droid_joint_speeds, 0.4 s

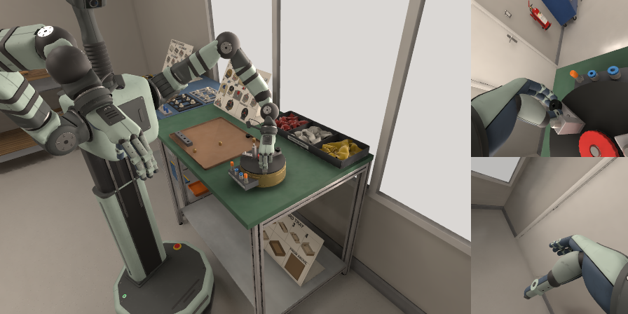R joints 168 24 26 92 45 -35 -29, 525 -249 458, 0 0 -100, 100 0 0, 81, tips 13 -10 103, 18 89 104, 3 89 105, -11 90 102. L joints 130 27 -18 99 -38 -24 -80, 474 293 111, 1 0 -100, -43 90 -1, 16, tips 13 -25 104, 20 -54 105, 4 -52 105, -8 -35 49. Torso joints 799. Base. Camera 979 -505 762, -53 65 -54, 80 59 -7

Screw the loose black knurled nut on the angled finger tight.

[0.01, 0.00, 0.00, 0.01, 0.00, 0.00, 0.00, 0.00, 0.000, 0.000, 0.000, 0.000, 0.000, 0.000, 0.000, 0.000, 0.000, 0.000, 0.000, 0.000, -0.35, -0.07, 0.12, -0.67, -0.38, -0.94, -0.50, 0.99, 0.000, 0.007, 0.005, 0.002, -0.005, 0.003, 0.000, -0.002, 0.002, 0.000, -0.002, -0.003, 0.000, 0.000, 0.000, 0.000]
